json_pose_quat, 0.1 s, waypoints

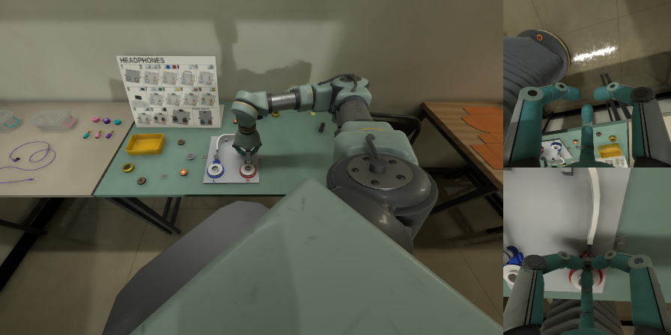R 410 -318 39, 0 0 -100, -92 -39 0, 15, tips 0 -15 132, 14 8 132, -13 7 132. L 314 370 199, 0 0 -100, 43 91 0, 22, tips 0 19 133, 17 -10 132, -17 -9 133. Base. Head -41 55. Camera 77 -46 583, 43 -37 -82, -66 -75 0
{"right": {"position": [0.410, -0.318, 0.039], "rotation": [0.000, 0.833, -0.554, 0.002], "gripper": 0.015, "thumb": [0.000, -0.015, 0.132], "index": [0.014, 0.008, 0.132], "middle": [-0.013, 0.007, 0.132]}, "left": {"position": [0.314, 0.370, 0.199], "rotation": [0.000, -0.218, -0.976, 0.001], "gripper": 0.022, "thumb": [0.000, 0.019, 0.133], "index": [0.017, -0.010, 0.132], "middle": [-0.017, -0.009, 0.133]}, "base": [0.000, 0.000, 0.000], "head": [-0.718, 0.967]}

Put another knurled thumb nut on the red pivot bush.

{"right": {"position": [0.409, -0.318, 0.036], "rotation": [0.001, 0.539, -0.842, 0.002], "gripper": 0.001, "thumb": [0.000, -0.010, 0.128], "index": [0.004, 0.001, 0.124], "middle": [-0.002, 0.002, 0.124]}, "left": {"position": [0.314, 0.370, 0.200], "rotation": [0.002, -0.218, -0.976, -0.001], "thumb": [0.000, 0.018, 0.133], "middle": [-0.016, -0.009, 0.133]}, "base": [0.000, 0.000, -0.001], "head": [-0.716, 0.967]}
